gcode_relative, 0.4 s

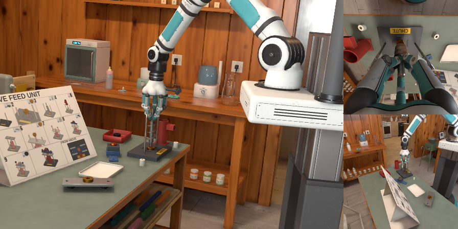R 487 -324 163, 1 2 -100, 93 36 2, 5, tips 0 -8 146, 10 -2 147, 7 10 147, -6 9 146, -9 -2 147. Camera 313 1421 565, 6 -97 -22, -99 -7 8

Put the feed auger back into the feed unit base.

G91 G1 X-0.4 Y0.7 Z-8.1 A0.0 B0.0 C0.0 S46.4
